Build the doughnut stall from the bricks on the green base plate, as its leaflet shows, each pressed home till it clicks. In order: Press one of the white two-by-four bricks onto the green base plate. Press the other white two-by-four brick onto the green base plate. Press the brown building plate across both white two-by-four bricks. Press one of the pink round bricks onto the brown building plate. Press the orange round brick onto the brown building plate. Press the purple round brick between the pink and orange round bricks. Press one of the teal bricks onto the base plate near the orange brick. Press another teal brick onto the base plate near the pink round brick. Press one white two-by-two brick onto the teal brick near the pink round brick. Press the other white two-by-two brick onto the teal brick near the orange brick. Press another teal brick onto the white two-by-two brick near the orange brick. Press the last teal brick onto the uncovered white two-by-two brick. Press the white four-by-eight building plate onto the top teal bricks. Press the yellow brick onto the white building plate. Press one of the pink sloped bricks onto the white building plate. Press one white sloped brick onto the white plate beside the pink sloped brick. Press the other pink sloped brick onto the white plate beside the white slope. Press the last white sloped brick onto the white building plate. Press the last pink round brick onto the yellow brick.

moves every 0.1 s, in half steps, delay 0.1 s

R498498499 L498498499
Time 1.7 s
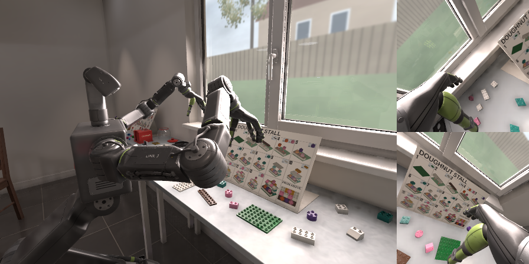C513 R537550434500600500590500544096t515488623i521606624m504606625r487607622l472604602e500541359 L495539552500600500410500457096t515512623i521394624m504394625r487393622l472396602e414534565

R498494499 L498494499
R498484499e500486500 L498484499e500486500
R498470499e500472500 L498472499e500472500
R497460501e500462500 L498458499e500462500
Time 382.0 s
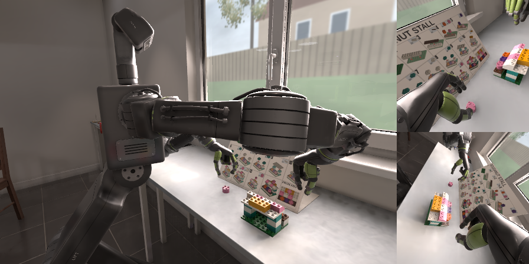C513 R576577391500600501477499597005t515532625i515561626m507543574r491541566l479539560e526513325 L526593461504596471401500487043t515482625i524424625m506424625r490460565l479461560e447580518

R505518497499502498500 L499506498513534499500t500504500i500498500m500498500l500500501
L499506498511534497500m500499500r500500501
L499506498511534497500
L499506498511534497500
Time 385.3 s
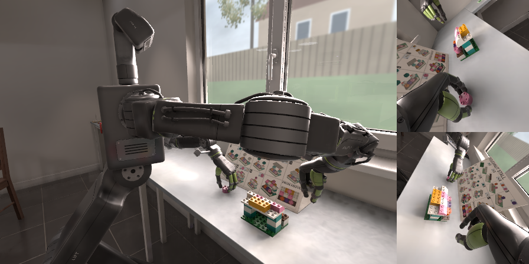C513 R579581389500600500480500598005t515532625i515561626m507543574r491541566l479539560e526515325 L525611461500600500423500563031t515477624i524431626m506431625r490460566l479461560e451572526

Lt500496500i500505500m500505500
Lt500501500i500506500m500501500
Lt501489497i499505498m500505498r500500499l500500499
Lt502476492i498510496m500510495r500500497l500500497
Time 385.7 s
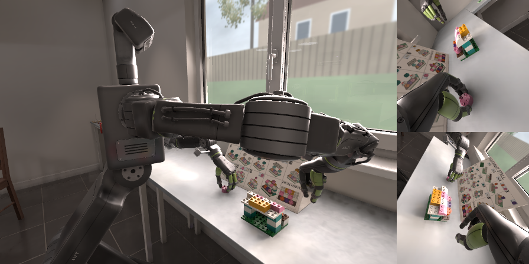C513 R579581389500600500480500598005t515532625i515561626m507543574r491541566l479539560e526515325 L525611461500600500423500563027t515477625i524436626m506434625r490460566l479461560e451572526

Lt503470490i498511496m499512495l501500497
L498496501t502477493i499510497m499510496r500500497
L498480499t502479494r500500497l501499498
L501460496m500510496l501500498
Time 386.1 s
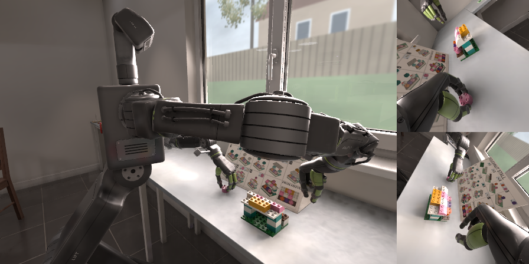C513 R579581389500600500480500598005t515532625i515561626m507543574r491541566l479539560e526515325 L525611461500600500423500563024t516474624i524435625m505434625r490460563l479461557e451572527

L508442479500502500500t501478493i498511497r500500497l500500498
L514434456500504500500r500500497l500500498
L520436435500506500500t502477493m500511496l500500498
L523442423500508500500t502476492i499512496r500499497l500499498
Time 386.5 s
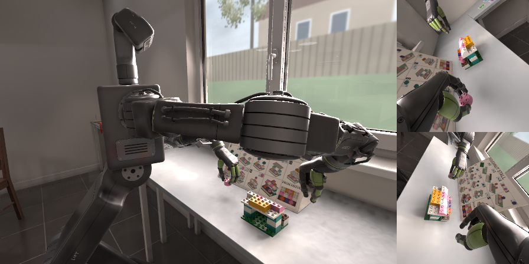C513 R579581389500600500480500598005t515532625i515561626m507543574r491541566l479539560e526515325 L529597452500600500424500565024t515474624i523435625m506434625r490460559l479460554e462570522

L527448418500508500500l500499498
L529454417500508500500t502475492m500512495
L528458416501508498500i498512496r500499499l500499499
L529462412499510498500
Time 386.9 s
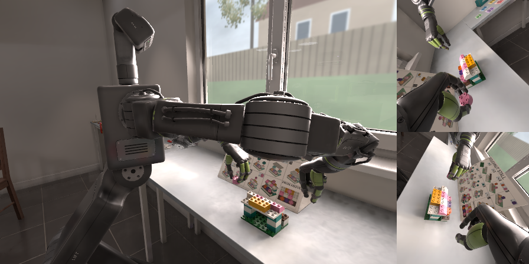C513 R579581389500600500480500598005t515532625i515561626m507543574r491541566l479539560e526515325 L535587434500600500429500570024t515474624i524435625m506434625r490459557l478459552e477566508

L529466411498510499500
L530472409500508500500t503474491r499499499e560456434
L530480409501508498500t503471489i498514495m499514494e561436446
L531490413499508498500t503469489r499498499e555428453
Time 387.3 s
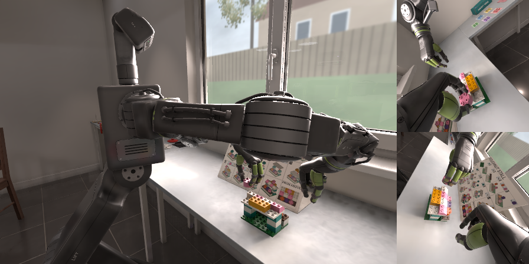C513 R579581389500600500480500598005t515532625i515561626m507543574r491541566l479539560e526515325 L542582414500600501434499575024t515473624i524435625m506434625r490458556l478459551e490557494

L523508434498506499500i497515495e538446461
L514522458498504499500e522468473
L505520481m500515494e510484488
L499512496e505490497
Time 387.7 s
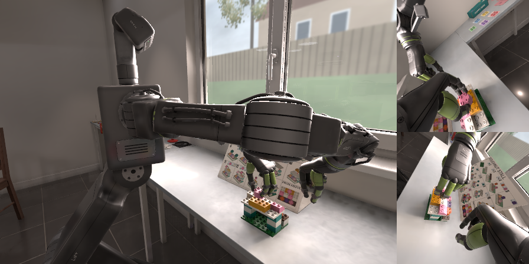C513 R579581389500600500480500598005t515532625i515561626m507543574r491541566l479539560e526515325 L546585403500600500436499577024t515473624i523435625m505434625r490457556l478458551e495549489

L498504501e506488502
Le506488502
hold
hold
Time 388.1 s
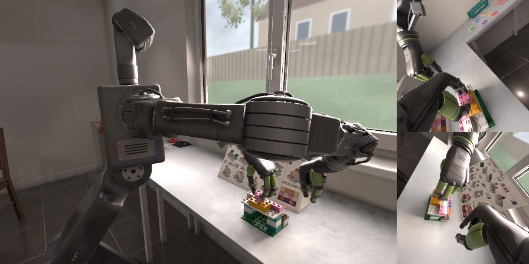C513 R579581389500600500480500598005t515532625i515561626m507543574r491541566l479539560e526515325 L546586403500600500436500577024t515473624i523435625m505434625r490457556l478458551e496546489

L498498501
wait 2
L497502503500504500500e502494501
L499508504500506500500e503490503
L499510504e505488504
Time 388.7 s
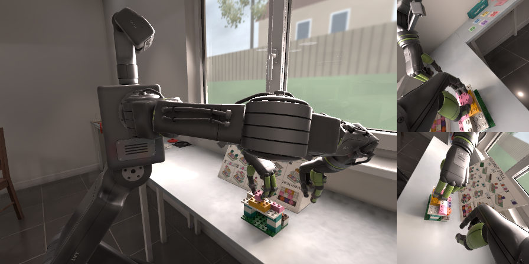C513 R579581389500600500480500598005t515532625i515561626m507543574r491541566l479539560e526515325 L546586403500600500437500578024t515473624i523435625m505434625r490457556l478458551e497546490

Re503496503 L498508501e504490501
L498502499e505488497
L501500496e505486495
L502500501e507484498
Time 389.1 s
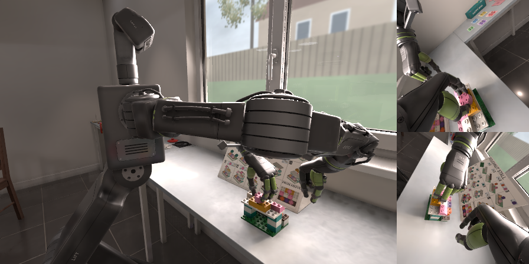C513 R579581389500600500481500598005t515532625i515561626m507543574r491541566l479539560e526514325 L547588403500600500438500579024t515473624i523435625m505434625r490457556l478458551e498543490

L500500508e505486505
L495500511
L488500505
L488500499
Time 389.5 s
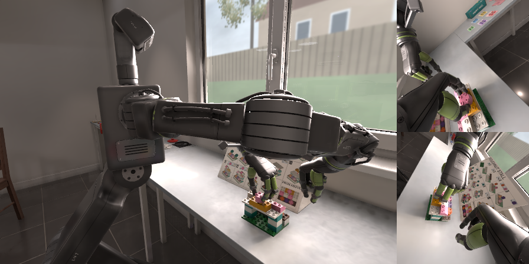C513 R579581389500600500481500598005t515532625i515561626m507543574r491541566l479539560e526514325 L547588404500600500438500579024t515473624i523435625m505434625r490457556l478458551e498541492

L491502493
L497508497
L501516502502500501500
L502522507
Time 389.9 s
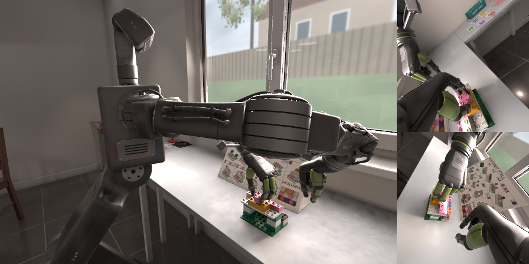C513 R578581389500600500480500598005t515532625i515561626m507543574r491541566l479539560e526514325 L546588403500600500438500579024t515473624i523435625m505434625r490457556l478458551e498541492

L502524507503500503500
L502524509
L502526509
hold
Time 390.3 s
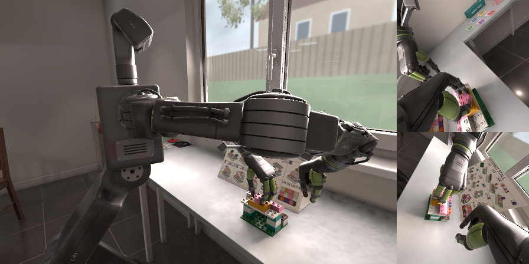C513 R578580389501600500481500598005t515532625i515561626m507543574r491541566l479539560e526514326 L546589404499600500439499579023t515473624i523435625m505435624r490457556l478458551e498541491

hold
R501484502t500489500i500511500 L500512506502500501500t501484496i499507498m500507498
R502468509t500477500i499523500 L498500501501502498500t499500500i500501500m500501500
R504460530500494500500i500522500 L498498501t500502500i500498500m500498500
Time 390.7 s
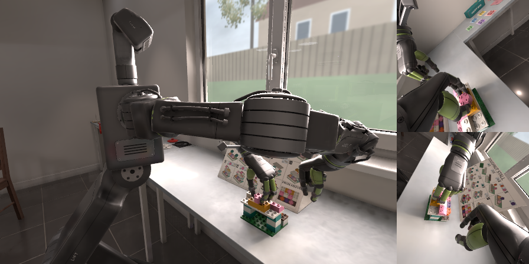C513 R579579389501600500481500598012t515527625i515566626m507543574r491541566l479539560e526514326 L546589403500600501439499579024t515474624i523435625m505435625r490457556l478458551e498541491

R504458551500488500500 L497496503t500504500i500496500m500496500
R508462569500486500500e535480551 L497480503t500506500i500491500m500492500r500501502l500500502
R506472574500486500500 L495460503t500502500i500496500m500496500l500501504
R506492562500488500500 L482442505t500511500i500487500m500487500r500502506l500501503e509460511
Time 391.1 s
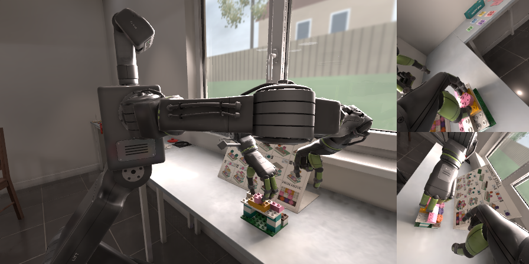C513 R581570403500600500471500596039t515509625i515584626m506543574r491541566l479539560e533510335 L546585404500600501439500579037t515480624i523428625m505428625r490458557l478459553e499540492

R503510542500490500500 L468432512t500511500i500488500m501488500r500501504l501502505e509440525
R500516523 L451434519500498500500e504444537
R498514508 L437440526r500500502
R496508501 L429444530r500500502l500500502
